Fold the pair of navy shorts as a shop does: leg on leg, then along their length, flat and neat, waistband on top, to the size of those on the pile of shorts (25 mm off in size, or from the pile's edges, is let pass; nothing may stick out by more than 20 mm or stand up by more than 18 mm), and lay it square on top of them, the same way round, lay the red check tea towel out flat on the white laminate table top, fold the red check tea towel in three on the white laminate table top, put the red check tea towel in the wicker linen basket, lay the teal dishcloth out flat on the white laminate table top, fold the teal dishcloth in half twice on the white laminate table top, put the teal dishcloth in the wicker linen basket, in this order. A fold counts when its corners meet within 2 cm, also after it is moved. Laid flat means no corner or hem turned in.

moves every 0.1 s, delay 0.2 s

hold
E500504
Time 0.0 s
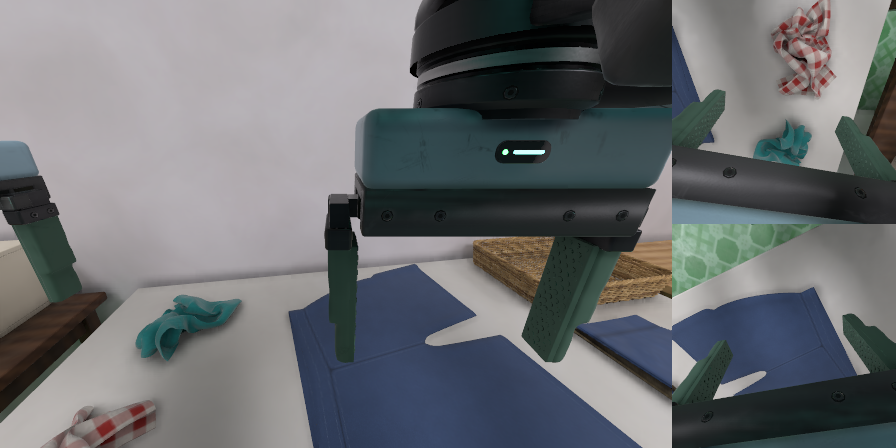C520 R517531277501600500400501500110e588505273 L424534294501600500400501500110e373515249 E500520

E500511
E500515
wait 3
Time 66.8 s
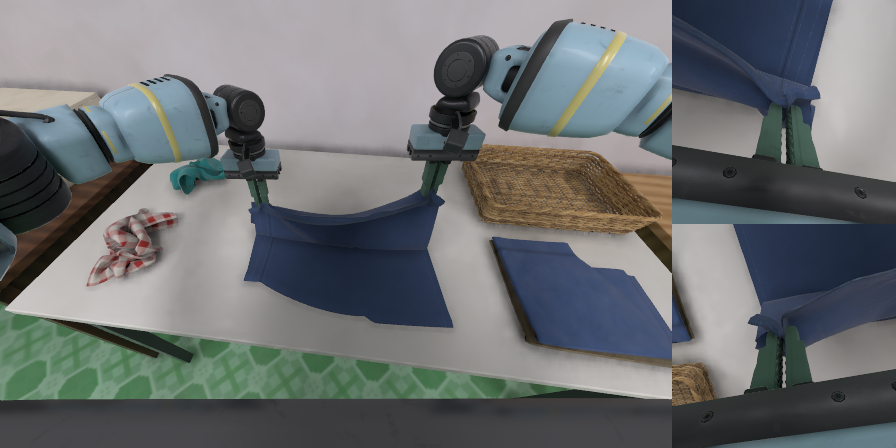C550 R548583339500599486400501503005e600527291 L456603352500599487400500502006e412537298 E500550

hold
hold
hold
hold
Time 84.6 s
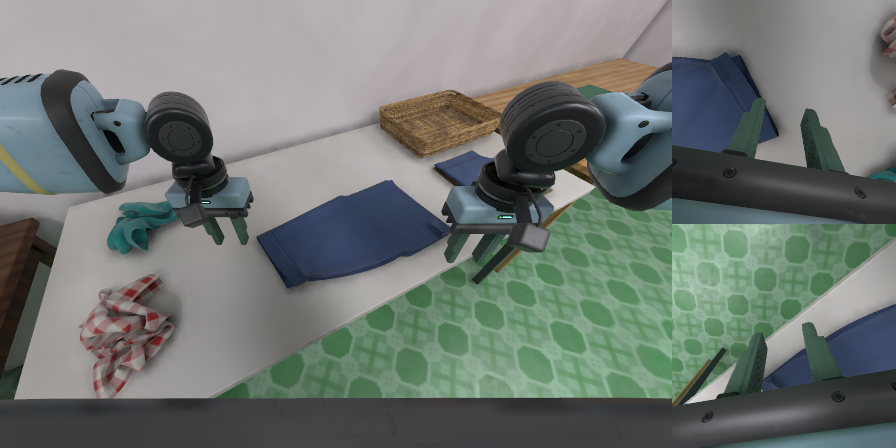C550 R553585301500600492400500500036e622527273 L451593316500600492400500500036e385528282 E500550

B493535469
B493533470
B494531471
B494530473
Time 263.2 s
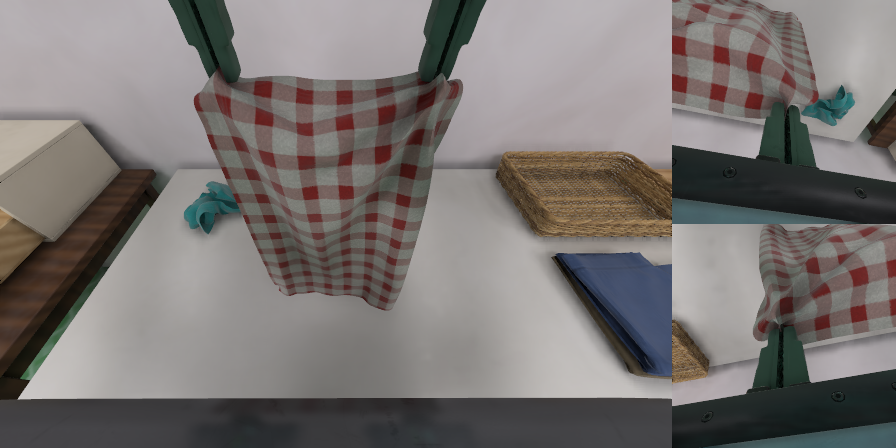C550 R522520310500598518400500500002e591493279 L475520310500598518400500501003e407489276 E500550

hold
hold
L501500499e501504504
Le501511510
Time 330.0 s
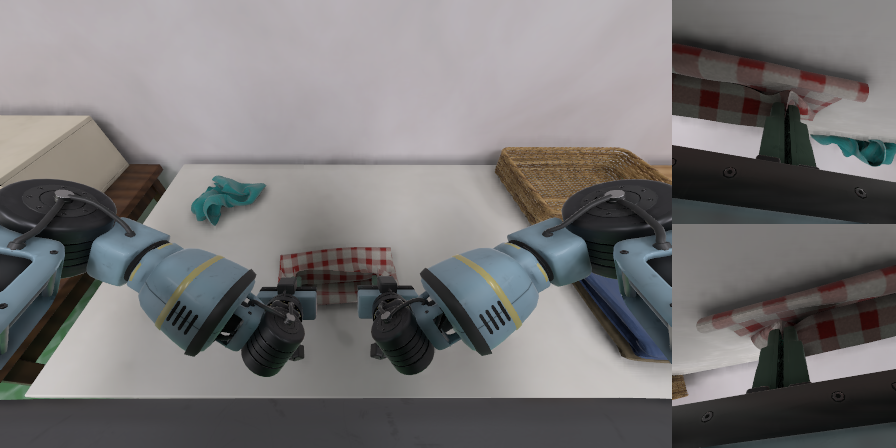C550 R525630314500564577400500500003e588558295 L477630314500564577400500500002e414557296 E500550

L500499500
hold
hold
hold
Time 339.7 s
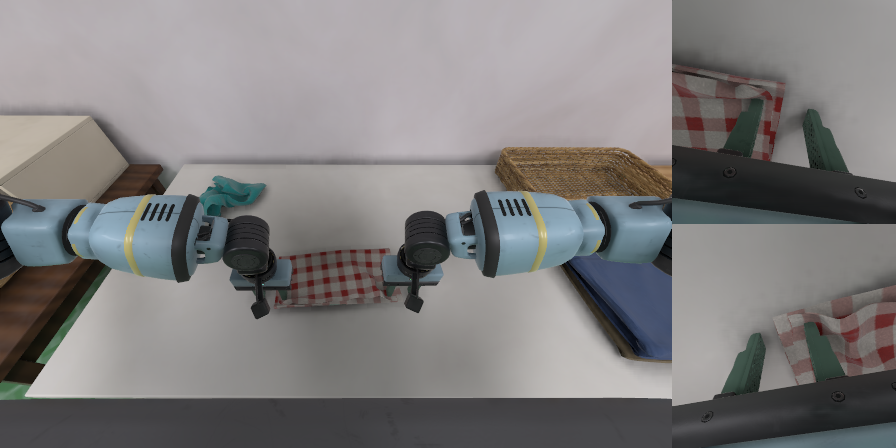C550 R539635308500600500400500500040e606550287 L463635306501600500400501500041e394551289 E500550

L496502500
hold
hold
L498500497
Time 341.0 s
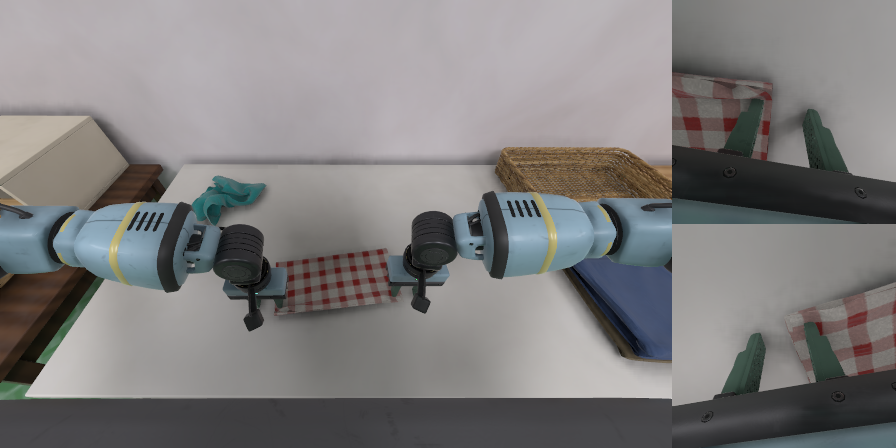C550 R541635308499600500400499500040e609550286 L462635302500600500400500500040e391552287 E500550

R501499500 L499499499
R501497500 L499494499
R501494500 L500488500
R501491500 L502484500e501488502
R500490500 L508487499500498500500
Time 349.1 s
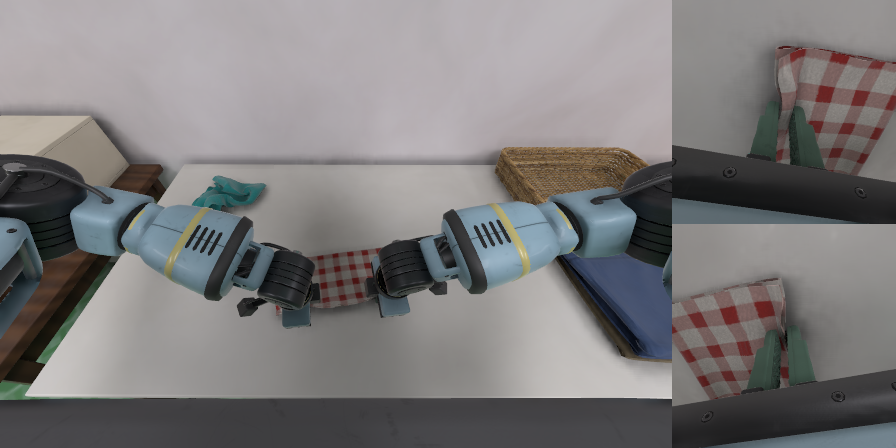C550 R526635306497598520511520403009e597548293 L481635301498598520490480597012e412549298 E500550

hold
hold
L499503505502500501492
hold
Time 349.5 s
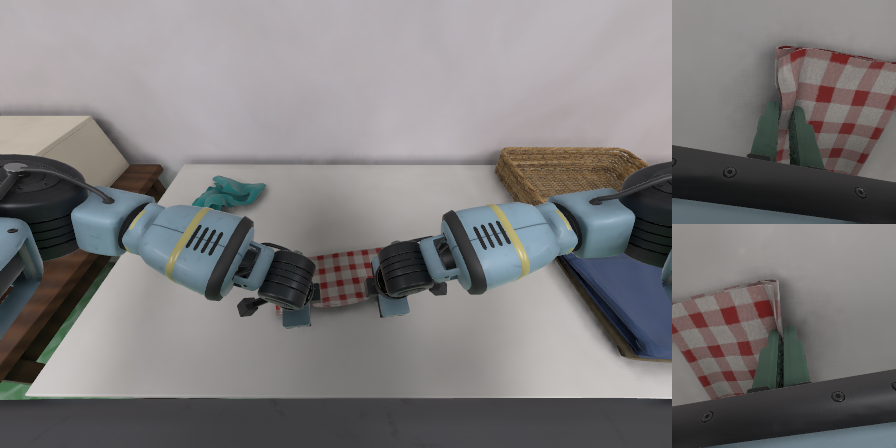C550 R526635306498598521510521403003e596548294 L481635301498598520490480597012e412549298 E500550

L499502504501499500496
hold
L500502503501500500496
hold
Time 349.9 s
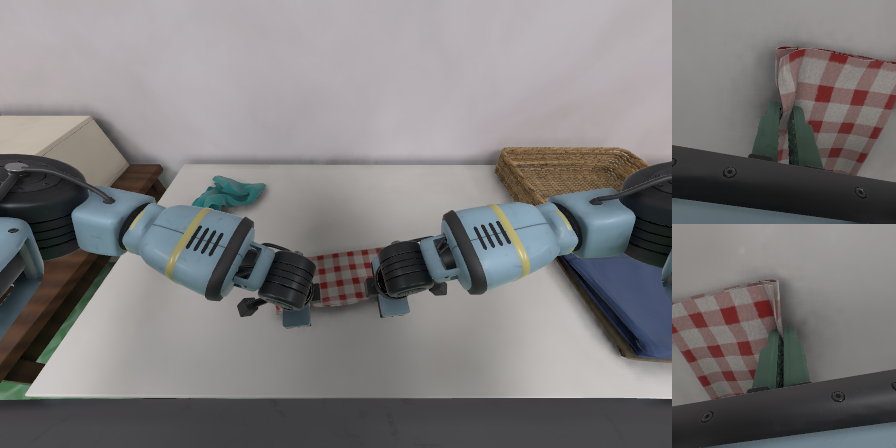C550 R526635306497598521510521403003e596548293 L481635301498598521490479597010e412549298 E500550

hold
L499502503507500501500
L499502504512500502500e510499503
L500502503509500502500e509499503
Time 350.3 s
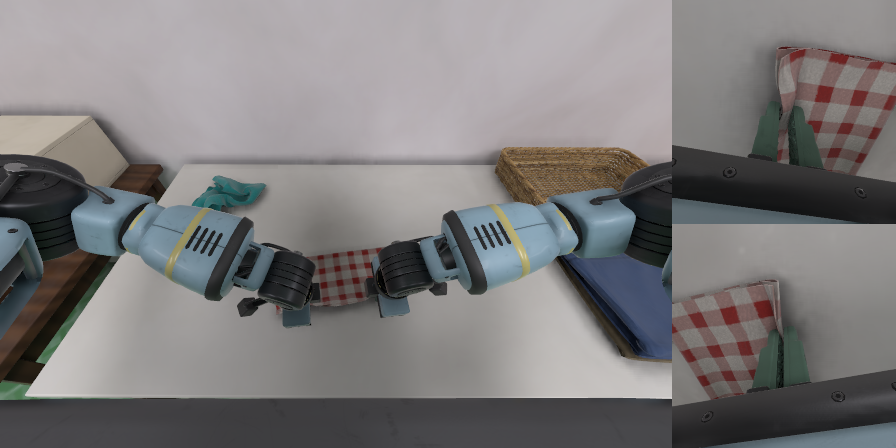C550 R526635306497598521510521403003e597548293 L481635302498598521490479597011e412549298 E500550

hold
hold
hold
hold
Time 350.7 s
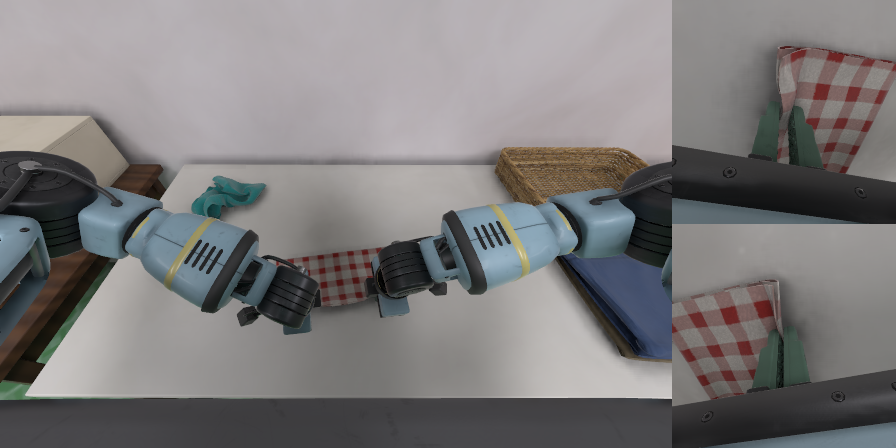C550 R526635306497598521510521403003e596548293 L481634302497595532490468594011e415549299 E500550

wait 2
R500499504 L499500504
R500495505502500500500 L499497505
R500489506503500500500 L499491506
R499485505503500500500 L500485505
R499483505503500500500 L500484505
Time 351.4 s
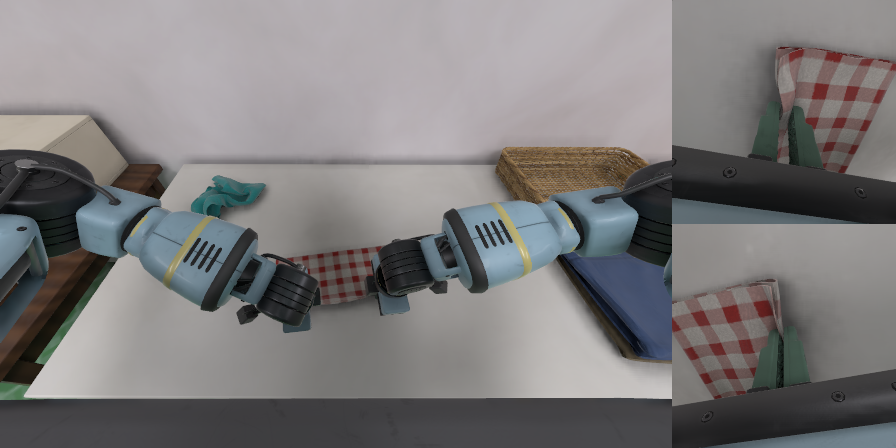C550 R526634307497597523510523403003e597548293 L480633303496595532490468594011e415548298 E500550

R499484506504500500500 L499485506
R499487506503500501500 L499488505
R500491504502500501500 L500492503
L500496501
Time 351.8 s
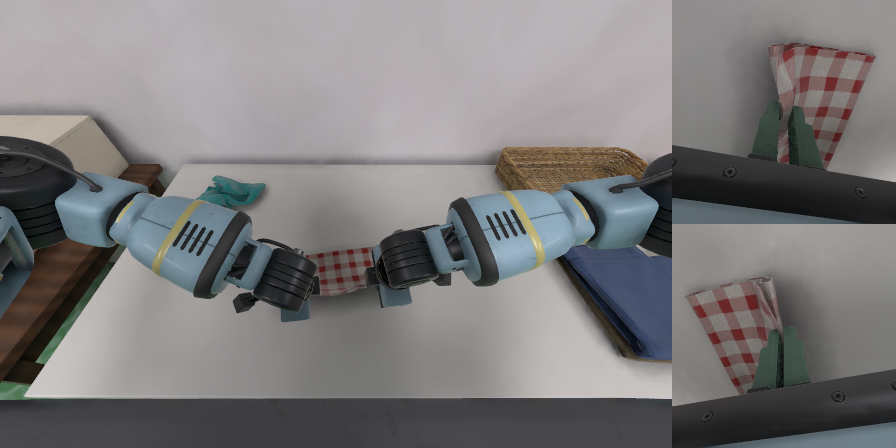C550 R525627309497596528510528405003e597544293 L480627305496595532490468594011e413544298 E500550

L500498500
R500500500
hold
hold
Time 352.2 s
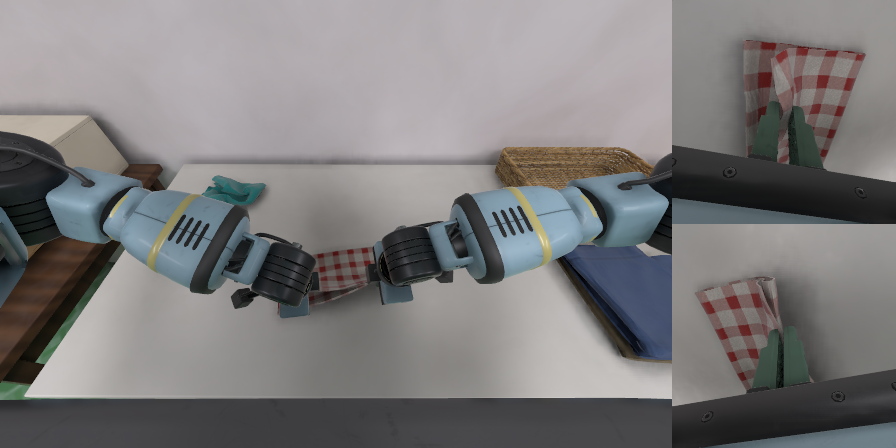C550 R525625310497596529510529405003e598543292 L480625306496595532490468594011e412542298 E500550

L501504499498499499500
L502508499496498499500
L502512499493497499500
L503514499491497499500
L503513499492498499500
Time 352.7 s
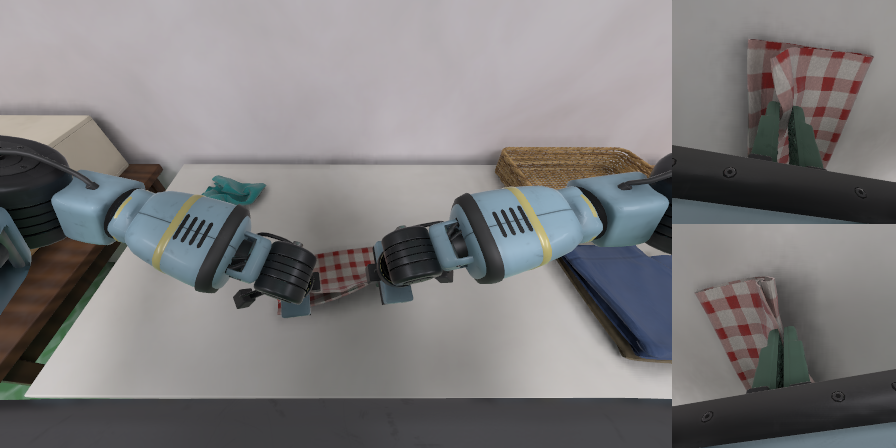C550 R525625310497596529510529405003e598543292 L480627306497596529489471595011e412543298 E500550

L502509499494498499500
L501505499e500501500
Le500499500
hold
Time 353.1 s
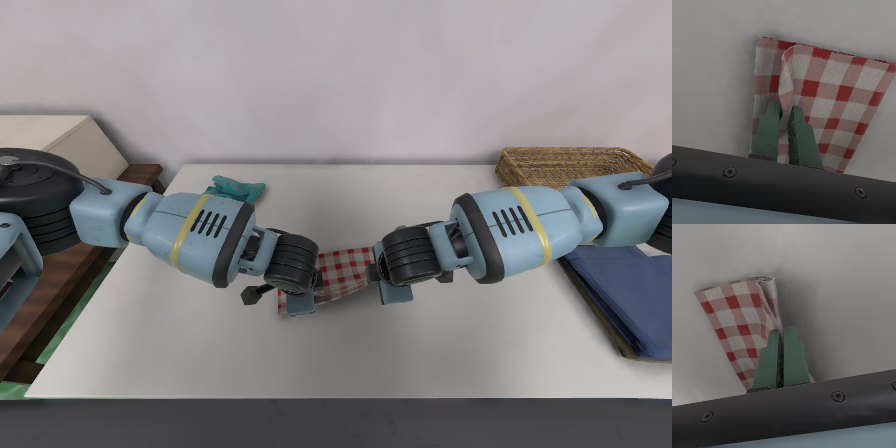C550 R525625310497596529510529405003e598543292 L482632305497598517484482597011e413547298 E500550

hold
L500501496497500499534
L501501492494500499500
L502501490493500499500
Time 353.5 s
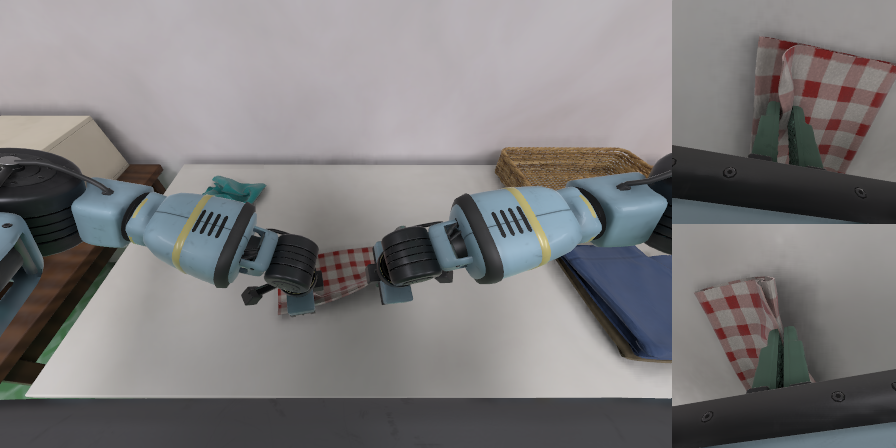C550 R525625310497596529510529405003e598543292 L482632305497598517484482597011e413547298 E500550

L502502491494500499500
L501505495
L500506498
L500506499
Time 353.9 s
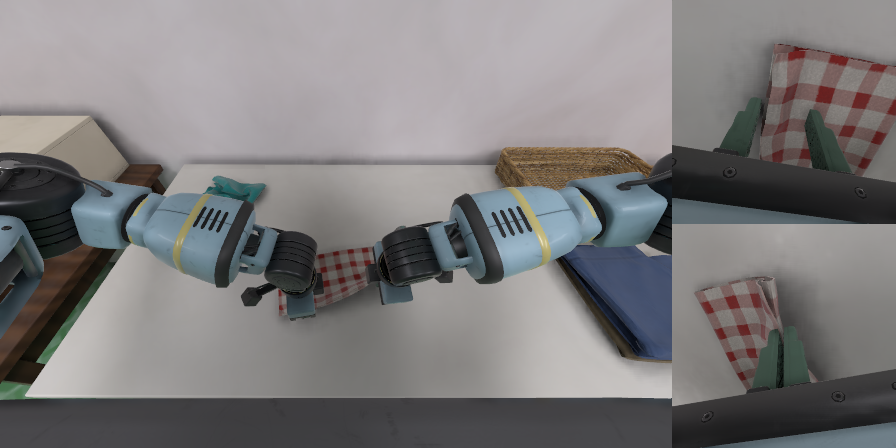C550 R525625310497596529510529405003e598543292 L482633301499600508484492598045e412548297 E500550

L500505500
L500503500
hold
hold
L500502501500500500495
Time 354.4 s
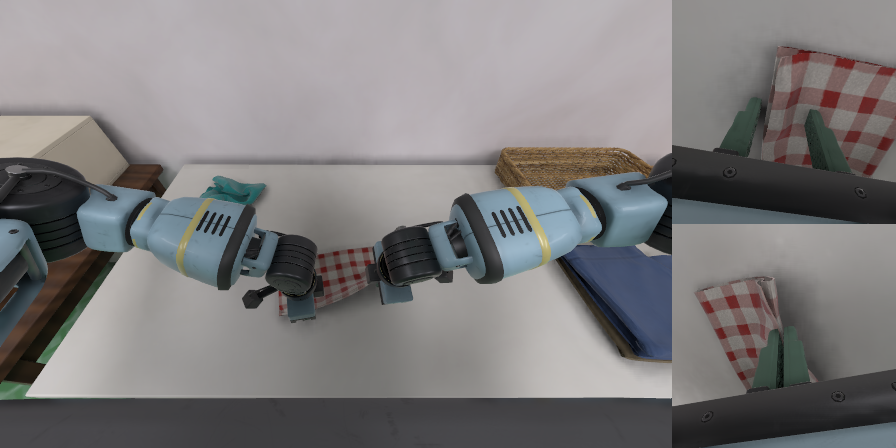C550 R525625310497596529510529405003e598543293 L482635301499600508484492598045e412550297 E500550

L500502502501500500500
L499501504502500501495
L499501505
L499501505502500501495
L499501505503500500500
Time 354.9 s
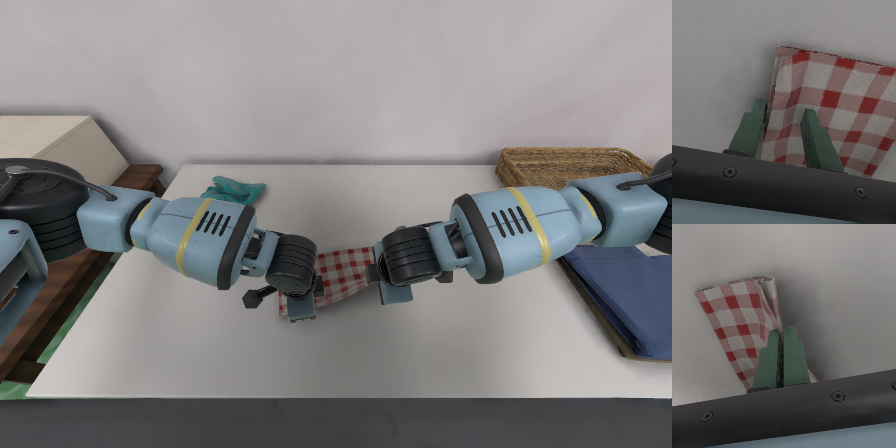C550 R525625310497596529510529405003e598543293 L482635301499600508484492598036e412550298 E500550

L499501504503500500495
L499501505503499501500
L499501505503499501495
L499502505503500500500
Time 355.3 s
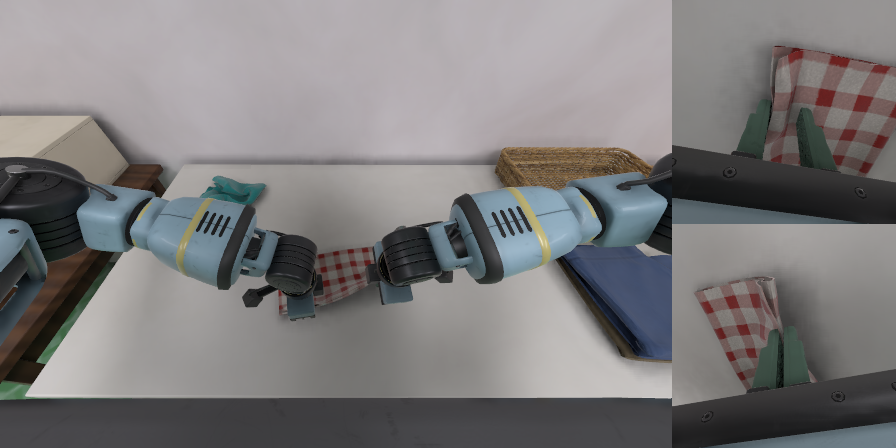C550 R525625310497596529510529405003e598543293 L482635302499600510485490598027e412550297 E500550

L499501504504500500495e503497501
L499501505505500501500
L500501504505500501495
L500502505505500501500
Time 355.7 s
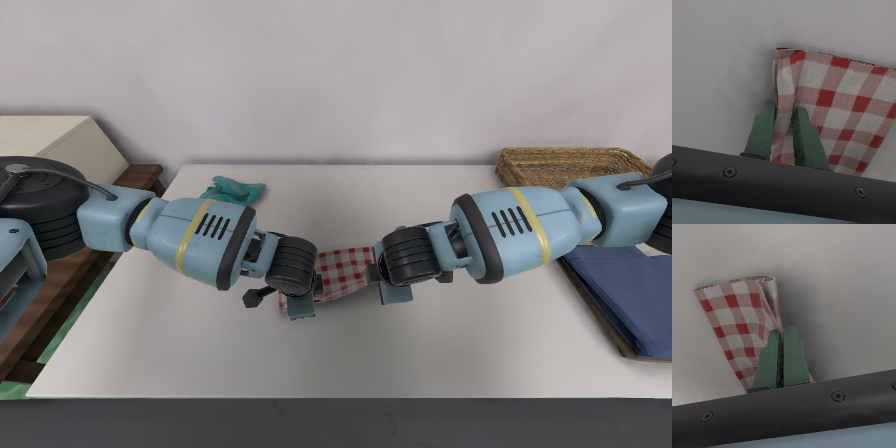C550 R525625310497596529510529405003e598543293 L482635304498599514484486598019e413549298 E500550

L500501504506500501495
L500501504507500501500
L499502503506500501500
L499502503505500501500
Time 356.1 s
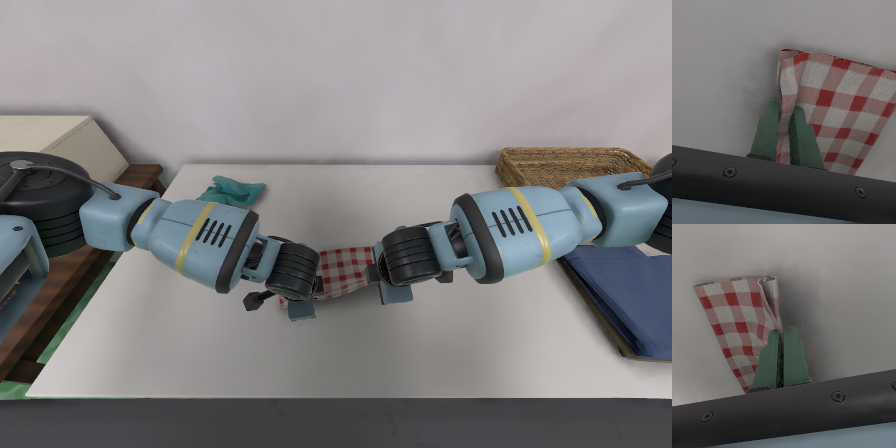C550 R525625310497596529510529405003e598543293 L482635305497598521485479597012e414548298 E500550

L499502503504499501496
hold
hold
L498498504501500500523
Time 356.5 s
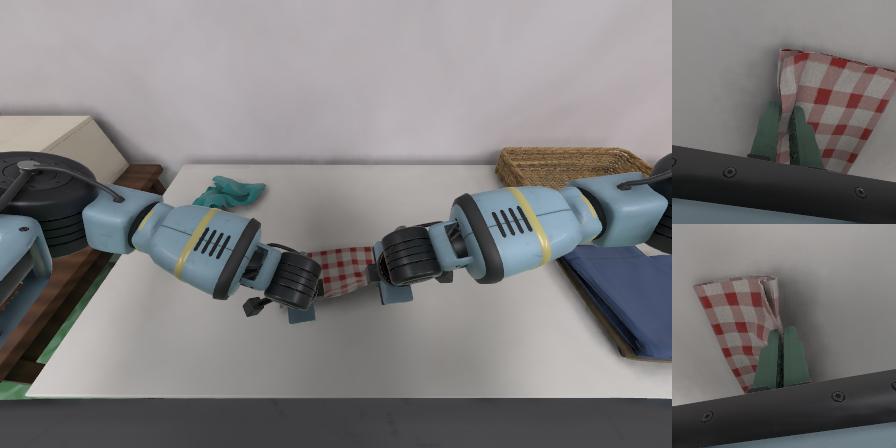C550 R525625310497596529510529405003e598543293 L482635305496596527485473595012e415549298 E500550

L497495505
hold
L500498500
L500499500
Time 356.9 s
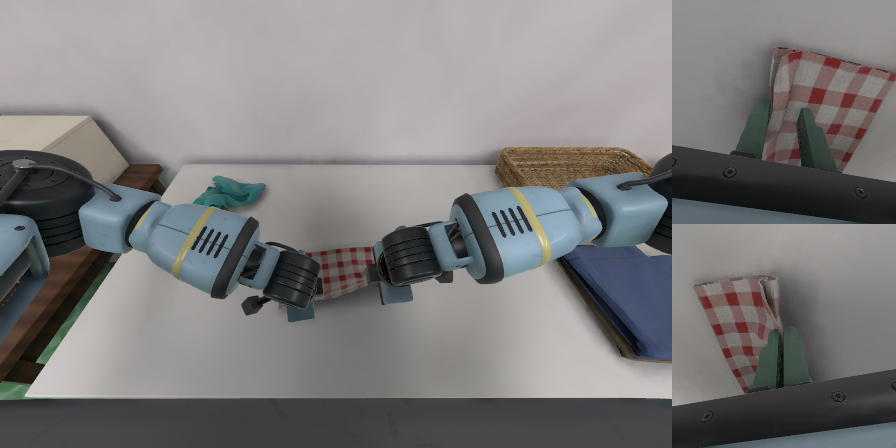C550 R525625310497596529510529405003e598543292 L481634306496596528485472595028e414548298 E500550

hold
hold
hold
R500496500 L500500498502500501500
R500493500 L501499496504500501500
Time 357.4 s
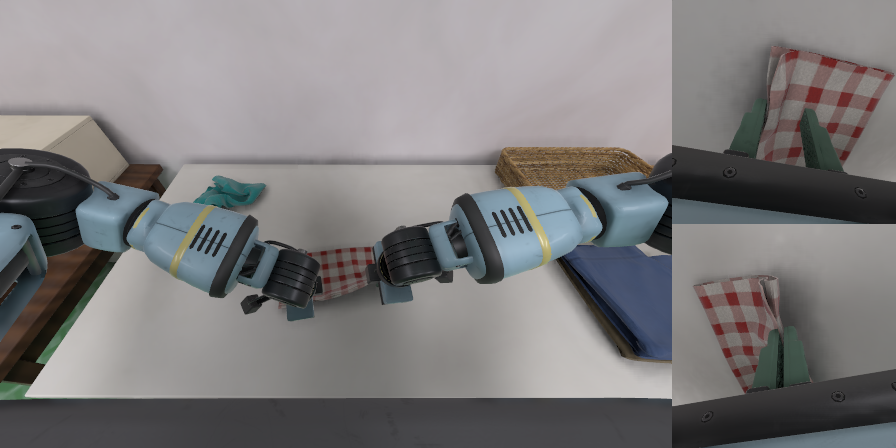C550 R525625310497596529510529405003e598543292 L481633306496596528485471595035e414548298 E500550

R499490501 L501499494506500501500
R498488501 L501498494508500501500
R498488502 L501498495511500502500
R497490503e497490501 L500498496514500503500
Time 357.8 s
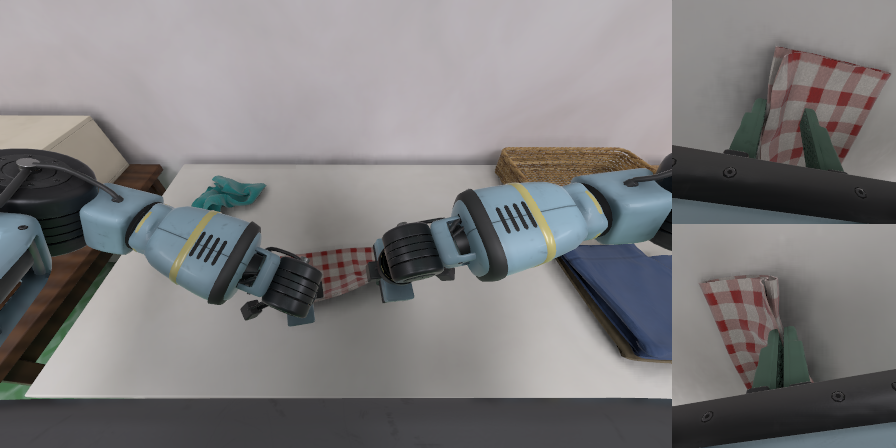C550 R525623311497596529510529405003e598542292 L481633305495594534485466593035e416548298 E500550

R496490505 L500498496516500503500
R496490504 L500497496516500502500e521506503
R497492504 L501498496513500502500
R498494503 L501497498510500502500
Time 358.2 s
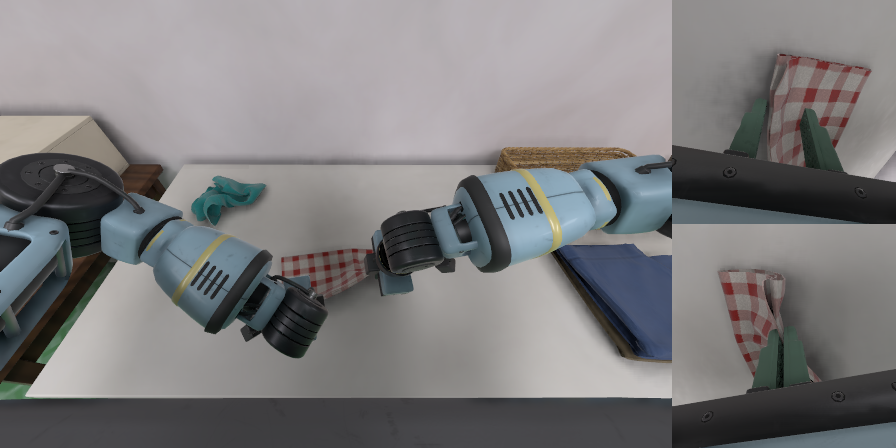C550 R524619312497596529510529405003e597538293 L481632303492587549486451586035e422551299 E500550

L500499499505500501500
hold
hold
L500500500
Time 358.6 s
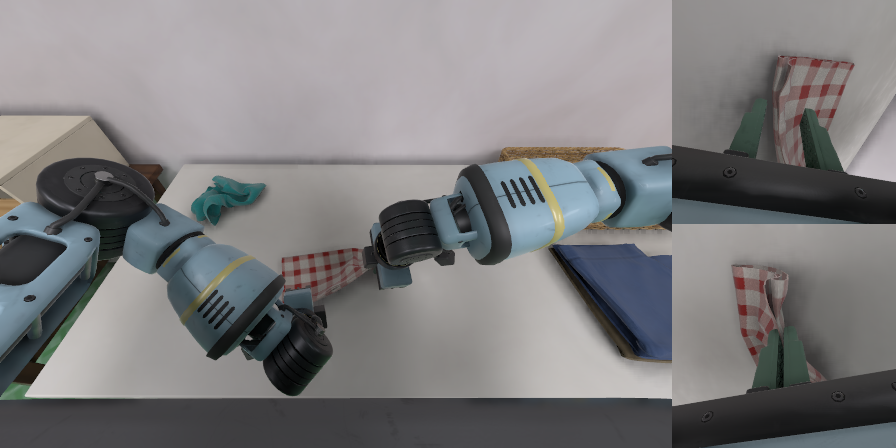C550 R523615313497596529510529405003e597536293 L481631302490577563488436576035e428552300 E500550

hold
L501500501
L503501503
L505501506
L505501507
L504500509
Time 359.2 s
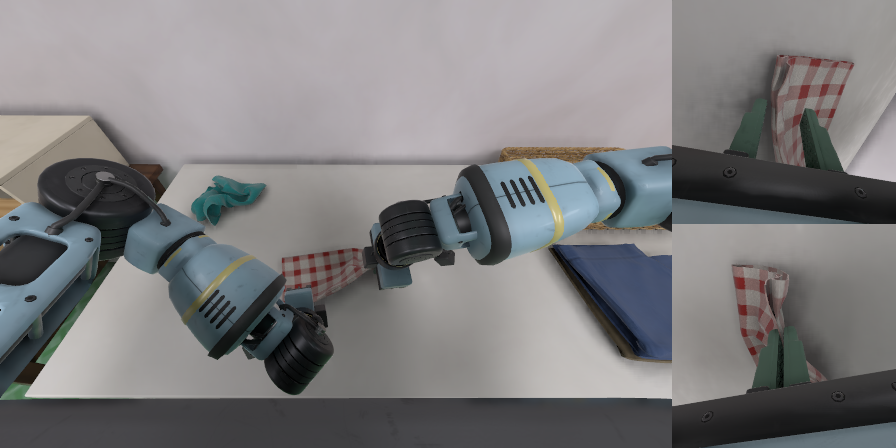C550 R523615313497596529510529405003e597536293 L482631302490577563488436576035e428553300 E500550

L504500510
L502501509
L501500506
hold
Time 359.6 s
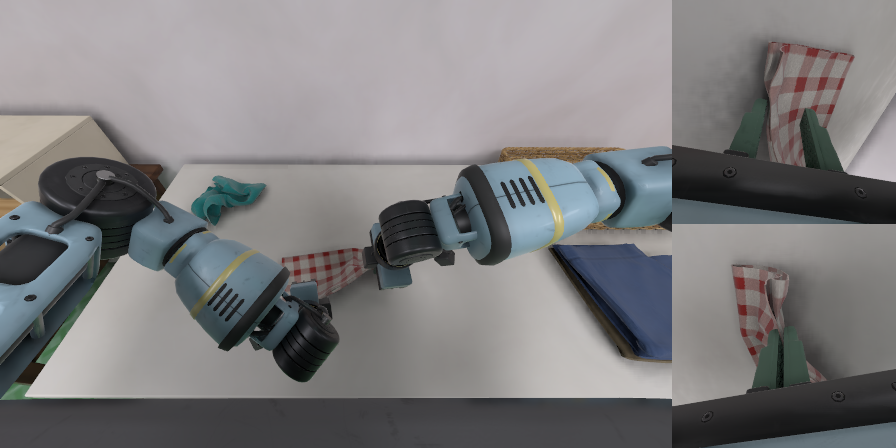C550 R523615313497596529510529405003e597536293 L484631306490577563488436576035e429552300 E500550

L500501502
hold
hold
L500500500500500500494
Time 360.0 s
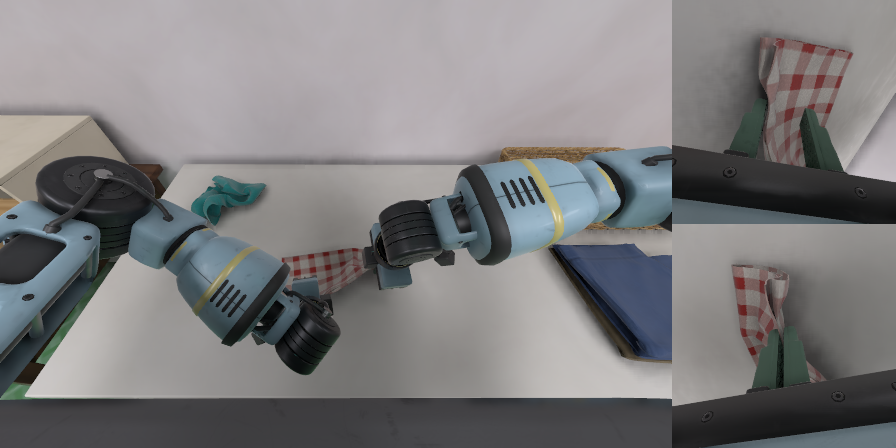C550 R523615313497596529510529405003e597536293 L484631307490577563488436576035e428552300 E500550

hold
L500500499501500500494
L500500499501500500494
hold
L500500500500500500494
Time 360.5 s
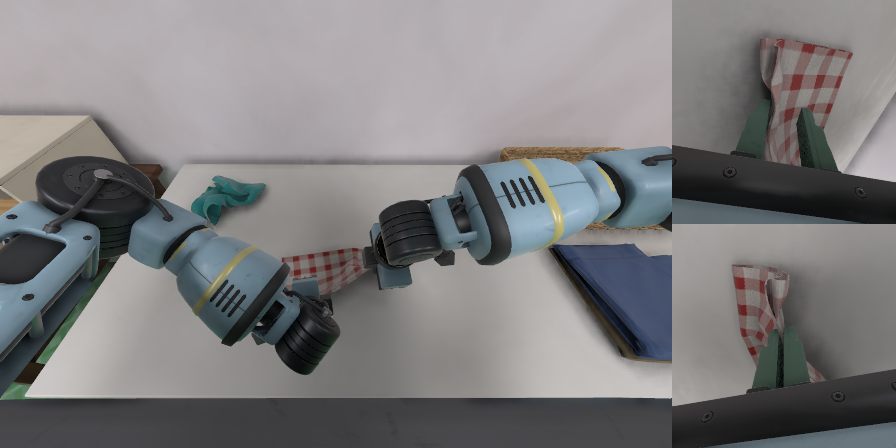C550 R523615313497596529510529405003e597536293 L484631307490577563488436576028e428552300 E500550

hold
L500500500500500500494
hold
L500500500500500500497
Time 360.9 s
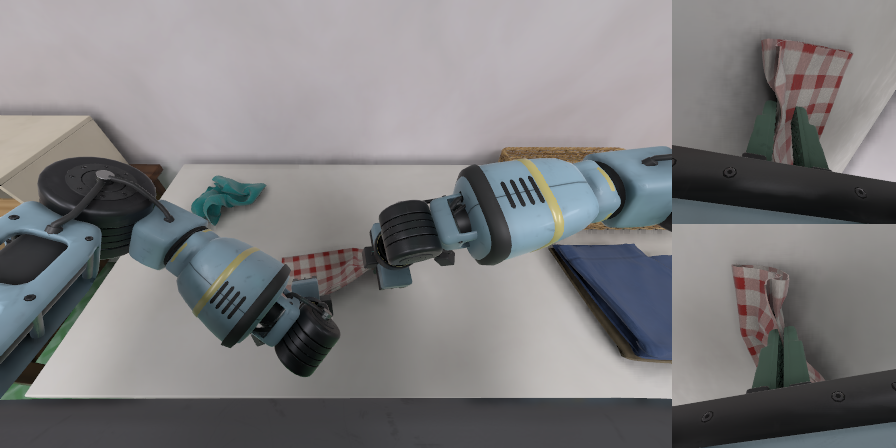C550 R523615313497596529510529405003e597536293 L484631307490576564488435575017e428552300 E500550

hold
L500500500500500500497
hold
hold
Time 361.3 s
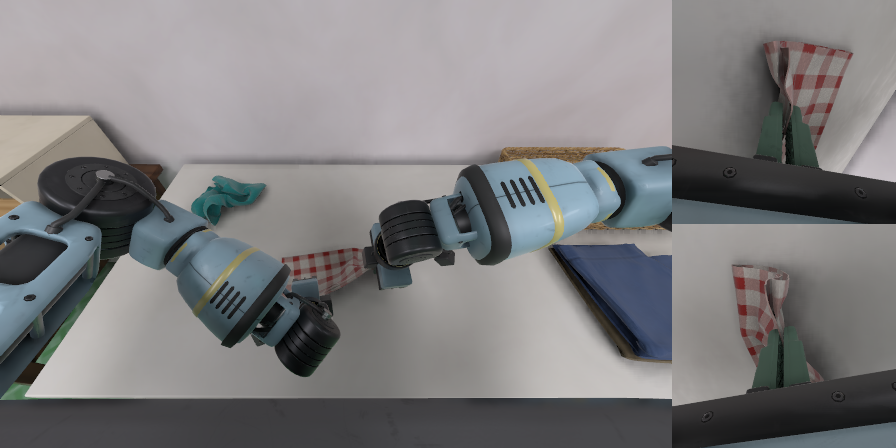C550 R523615313497596529510529405003e597536293 L484631307490576564488435575006e429552300 E500550

L500501500
L500501499
L501502498500500500504
hold
L500502498
